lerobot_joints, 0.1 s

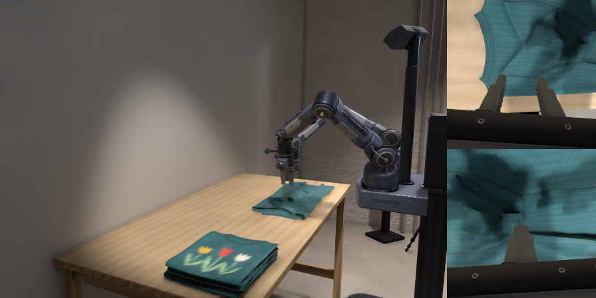R joints -12 63 17 80 -42 54 48, 519 6 99, 0 0 -100, 4 -100 0, 0. L joints 26 41 36 98 -43 56 30, 485 201 165, 0 -14 -99, 0 -99 14, 42. Torso joints 584. Base. Camera -112 1923 604, 47 -87 -16, -88 -48 0
{"right_j1.pos": -12.0, "right_j2.pos": 62.6, "right_j3.pos": 16.7, "right_j4.pos": 79.9, "right_j5.pos": -42.4, "right_j6.pos": 54.5, "right_j7.pos": 48.4, "right_grip.pos": 0, "left_j1.pos": 26.2, "left_j2.pos": 40.6, "left_j3.pos": 35.6, "left_j4.pos": 98.3, "left_j5.pos": -43.1, "left_j6.pos": 55.8, "left_j7.pos": 29.9, "left_grip.pos": 38, "t1.pos": 584.0, "forward.pos": 0.0, "left.pos": 0.0, "turn_left.pos": 0.0}

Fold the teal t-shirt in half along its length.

{"right_j1.pos": -12.0, "right_j2.pos": 62.6, "right_j3.pos": 16.7, "right_j4.pos": 79.9, "right_j5.pos": -42.4, "right_j6.pos": 54.4, "right_j7.pos": 48.3, "right_grip.pos": 0, "left_j1.pos": 26.2, "left_j2.pos": 40.6, "left_j3.pos": 35.5, "left_j4.pos": 98.3, "left_j5.pos": -43.1, "left_j6.pos": 55.8, "left_j7.pos": 29.9, "left_grip.pos": 38, "t1.pos": 584.0, "forward.pos": -0.9, "left.pos": -48.9, "turn_left.pos": 0.0}
